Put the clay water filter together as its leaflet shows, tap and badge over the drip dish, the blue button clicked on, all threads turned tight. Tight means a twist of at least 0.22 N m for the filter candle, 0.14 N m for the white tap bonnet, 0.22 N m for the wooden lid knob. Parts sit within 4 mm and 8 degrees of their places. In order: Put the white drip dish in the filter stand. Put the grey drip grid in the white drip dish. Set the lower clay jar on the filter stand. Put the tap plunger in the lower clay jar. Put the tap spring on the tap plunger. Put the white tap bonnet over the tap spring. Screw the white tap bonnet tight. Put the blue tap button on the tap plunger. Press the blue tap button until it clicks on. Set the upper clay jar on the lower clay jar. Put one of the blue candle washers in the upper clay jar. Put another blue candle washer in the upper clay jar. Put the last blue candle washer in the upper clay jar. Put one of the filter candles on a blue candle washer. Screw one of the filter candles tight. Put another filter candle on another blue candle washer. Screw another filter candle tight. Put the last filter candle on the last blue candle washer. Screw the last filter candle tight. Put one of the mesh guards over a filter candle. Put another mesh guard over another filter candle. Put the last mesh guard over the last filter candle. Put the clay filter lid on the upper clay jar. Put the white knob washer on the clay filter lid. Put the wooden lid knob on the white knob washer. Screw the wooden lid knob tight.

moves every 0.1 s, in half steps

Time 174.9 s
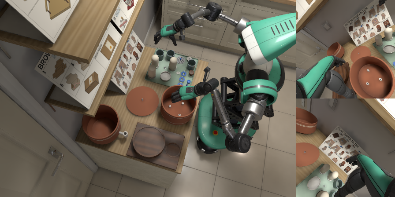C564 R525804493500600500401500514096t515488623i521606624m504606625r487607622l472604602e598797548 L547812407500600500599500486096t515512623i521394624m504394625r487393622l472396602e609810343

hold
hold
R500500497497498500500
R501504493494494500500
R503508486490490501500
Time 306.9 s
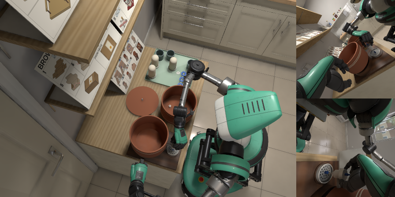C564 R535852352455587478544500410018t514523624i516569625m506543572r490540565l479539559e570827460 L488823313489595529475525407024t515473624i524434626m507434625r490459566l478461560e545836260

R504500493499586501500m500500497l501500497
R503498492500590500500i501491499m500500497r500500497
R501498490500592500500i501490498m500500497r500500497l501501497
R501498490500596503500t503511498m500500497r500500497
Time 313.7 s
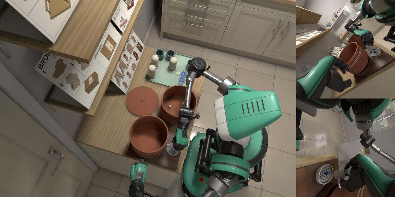C564 R536852352453587483533500406016t515525624i515568625m506544571r490540563l479539557e571822461 L488823313489595529475525407024t515473624i524434626m507434625r490459566l478461560e545836260

R504498504i502484496m500500497r500500497l500500498
R506500506t502517495i502483495m500500497r500500497l500500498
Rt502519495i502481494m500500497l500500498
R504498504i503479494m500500497r500501498l500501498
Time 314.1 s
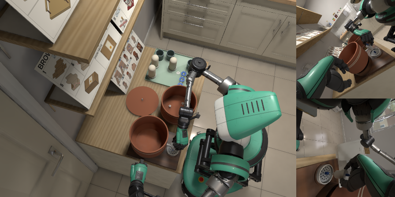C564 R536852352453587483533499406015t514526624i515569625m507544566r490540559l479540553e571822462 L488823313489595529475526407024t515473624i524434626m507434625r490459566l478461560e545836260

Rt503519495m500500497r500501498
Ri503480494m500501498l500501499
Rt503517495i502482495m500501498r499501499l500501499
Rt503516496i502483496m500501499
Rt503515496i502484496r499501499l500501499
Rt503514497i502485496r500501499
Rt503512497i502486496r500502499
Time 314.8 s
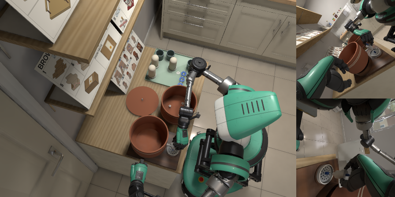C564 R537852352453587483533499406016t514525624i515569625m507545563r490543556l478542551e572822462 L488823313489595529475526407024t515473624i524434626m507434625r490459566l478461560e545836260

Rt503511498i502487497
Rt503510498i502489498
Rt501505499i500495499r500499500
R503498503500498500500t499500500i499500500r500499500
Rt500499500i500501500
R501496501500500500500t500498500i500501500
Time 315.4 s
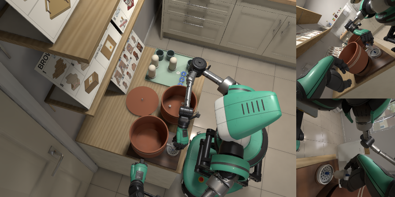C564 R537852353453587482534499406019t514524624i515571626m507545563r490542556l478542551e572823462 L488823313489595529475525407024t515473624i524434626m507434625r490459566l478461560e545836260

R501488501500502500500i501501500
R500478500t500497500i500503500
R500464500t501495500i500505500m500499505r500498503l500499501
R500450500i500503500m500498507r500498506l501498505
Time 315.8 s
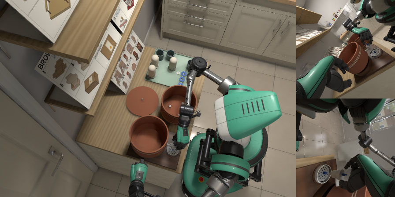C564 R537847353453587483533499406024t514520624i515575626m507544565r490541557l478541551e572821462 L488823313489595529475525407024t515473624i524434626m507434625r490459566l478461560e545836260

R501456499m500498508r500500505l500499504
R501476499m500500506r500500503l500499503
Rm500501504r500500502l501498503
Rr500500502l501498503
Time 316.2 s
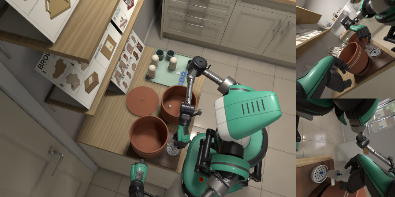C564 R537842353453587483533499406026t515518624i515575626m507543573r490541562l479539557e571819461 L488823313489595529475525407024t515473624i524434626m507434625r490459566l478461560e545836260

Rr500500502
R501494501m500500501r500500502 L503494500
R503484500501500501500r500500502l500501501e499506493 L503480500e496494510
R503468500r500500502e501506487 L504464499501500501500e496482518
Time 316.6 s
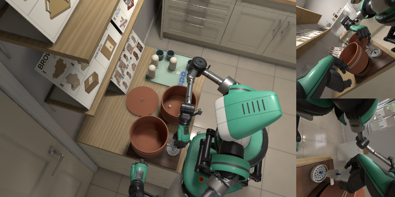C564 R537840353453586483533500406026t515518624i515575626m507544574r490541565l479538558e571819461 L489821313489595529475526407024t515473624i524434626m507434625r490459566l478461560e544835261

R503454497l500501501e506496483 L504452499e499466521
R504444499e510484484 L504444499e499456521
R503442500e508480483 L503442500e494452523
R500450500e508478486 L499448501e499454518
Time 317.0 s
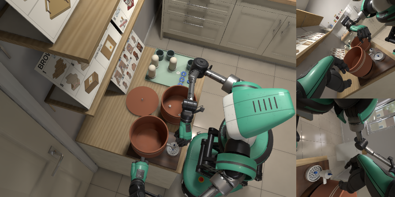C564 R538828353452586483533500406026t515518624i515575626m507544574r490541566l478539559e572817457 L489809313489595530475526407024t515473624i524434626m507434625r490459566l478461560e544827265

R497458500e510474487 L499456501499500501500e503456514
R500460500e513472490 L499460501e504456513
R500454500e513470490 L500454500e504452513
R501452501e511470489 L500454500e503450514
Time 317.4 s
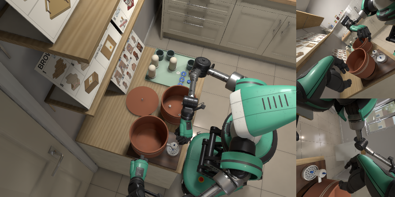C564 R537819353452586483533500406026t515518624i515575626m507544574r490541566l478539559e575811455 L489800313488595529475526407024t515473624i524434626m507434625r490459566l478461560e544818268

R500454500e511470489 L500454500e503452514
R500456500e511470489 L499456501e503452514
R500456500e510470487 L499456501499500499500e503452511
R499460501e508474489 L499462501e501456513
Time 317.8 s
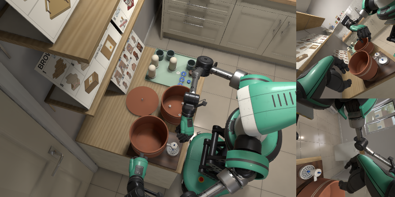C564 R537810353453586483533500406026t515518624i515575626m507544574r490541566l478539559e577805453 L489791313489595529475525407024t515473624i524434626m507434625r490459566l478461560e545807271

R497468500e508482489 L499468501e503464511
R497478500e508490489 L499480501e504474510
Re507502490 L497492500e503488508
hold
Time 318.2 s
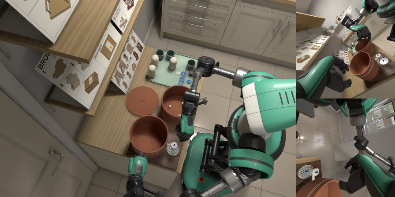C564 R537807353453586483533500406026t515518624i515575626m507544574r490541566l478539559e578802450 L488788313489595529475525407024t515473624i524434626m507434625r490459566l478461560e545802273

L500502500
R500498500500500500500
hold
B500501500
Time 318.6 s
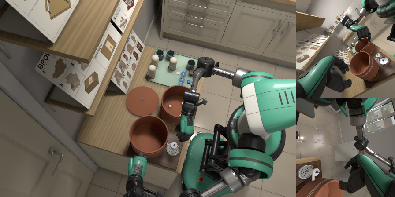C564 R537807353453587483533500406026t515518624i515575626m507544574r490541566l478539559e578803450 L488788313489595529475525407024t515473624i524434626m507434625r490459566l478461560e545802273

B501510499
B502523497
L497500494501500499500 B503535495
R494500486501500499500 L493504484 B503540495
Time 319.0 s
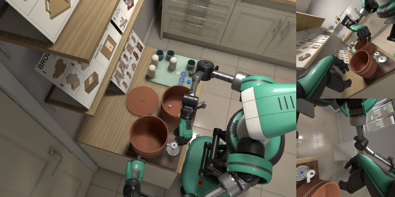C564 R534807345452586483532499405026t515518624i515575626m507544574r490541566l478539559e576803443 L485787306489595528474525407024t515473624i524434626m507434625r490459566l478461560e542802267

B503536496
B502524497
hold
hold
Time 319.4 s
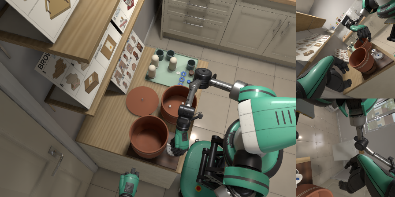C564 R530807336453587484532500405026t515518624i515575626m507544574r490541566l478539559e573803433 L480788297490595530474526407024t515473624i524434626m507434625r490459566l478461560e537802257

hold
R501498504
hold
hold
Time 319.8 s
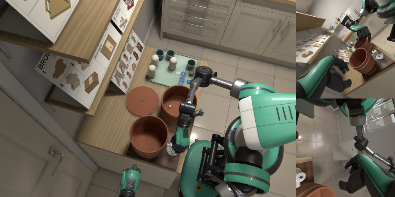C564 R530807338453587484532500405026t515518624i515575626m507544574r490541566l478539559e573803434 L481788299490595529473526407024t515473624i524434626m507434625r490459566l478461560e537802258

hold
hold
hold
hold
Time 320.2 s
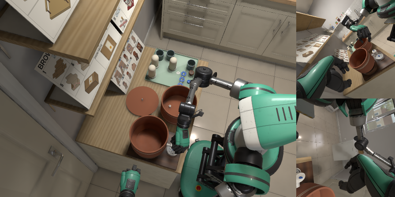C564 R530807338453587484532499405026t515518624i515575626m507544574r490541566l478539559e573803434 L481788299490595529473525407024t515473624i524434626m507434625r490459566l478461560e537802258

R497504520494514500500t500502500i500497500
R493510538489528500500
R493512552484534501500t501507499i501492499m500500499r500500499
R493512555484534501500t500502500i500497500m499500500r500499500
